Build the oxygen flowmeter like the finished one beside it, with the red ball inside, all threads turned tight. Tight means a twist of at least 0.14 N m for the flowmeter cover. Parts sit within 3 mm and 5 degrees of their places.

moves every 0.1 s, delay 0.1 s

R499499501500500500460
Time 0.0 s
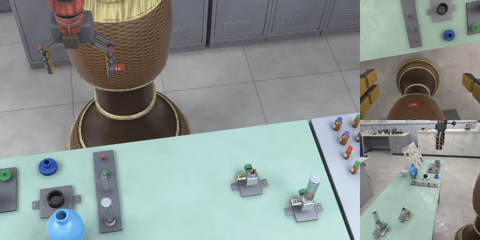C553 R440767485500600501400500497132e447647576

R501504495500500500460
R503512486500499500460
R505522476500498500500
R507530469499497500460
R507535466499497500460
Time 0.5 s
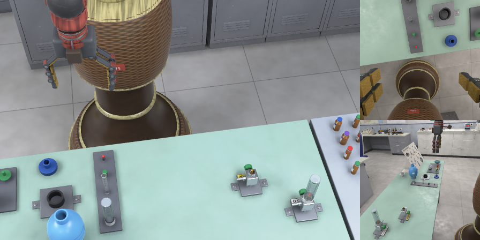C553 R442774477500600502400500495120e447649568

R507536467499497500460
R507537468499497499460
R507538469498497499460
R506540471498497500460
R506541473498496500460
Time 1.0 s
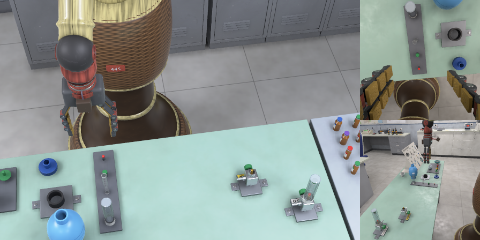C553 R446797457500600502401500489092e448663540

R505541476498497500460
R504541481499497500460
R502535488499497500460
R501526495498498500460
R500513499498499500465
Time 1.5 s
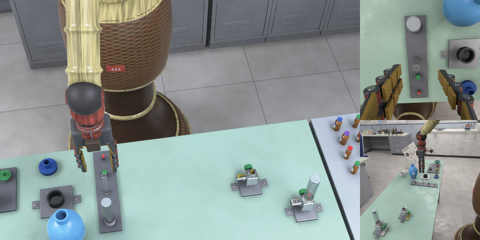C553 R448816448500600501401500485059e449675527

hold
hold
hold
R499499501
hold
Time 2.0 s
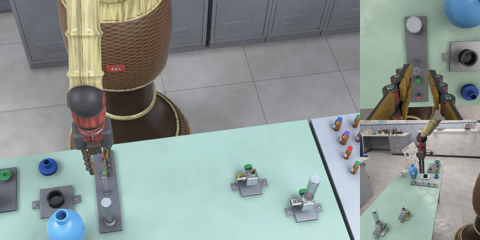C553 R449819448500600500401500484028e449677525

hold
R498497502
hold
hold
hold
R500500501
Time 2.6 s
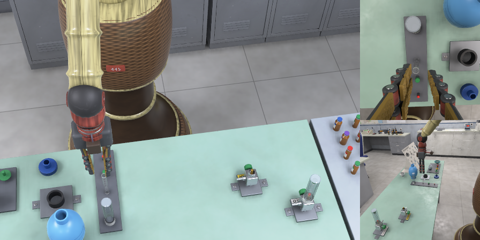C553 R448818448500600500401500484028e449676526

R502507502
R503515504
R503521504
R503522503
R501526501
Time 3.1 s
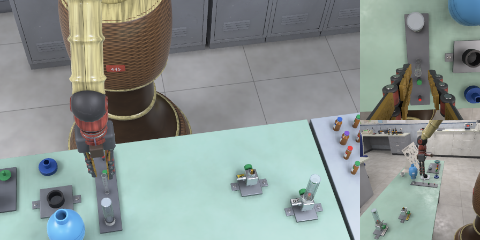C553 R450826449499600500401500484028e450681522

R500528501
R499525501
R499517501
R499508501
hold
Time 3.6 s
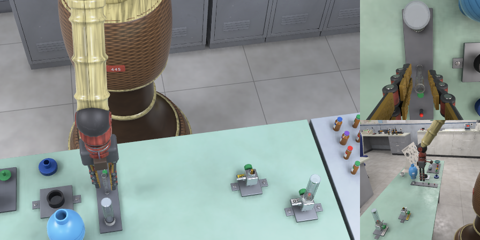C553 R450838449499600500401500484028e450688517

hold
R499498501500500499481
R499498501
hold
hold
